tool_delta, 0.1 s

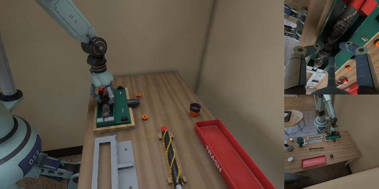R -169 450 615, 6 100 1, 98 -6 18, 45, tips 0 -30 146, 26 15 147, -26 15 146. Base. Camera 517, 0 57 82, 100 1 0

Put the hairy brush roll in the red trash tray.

R499499513500500501501t500500500i500500500m500500500
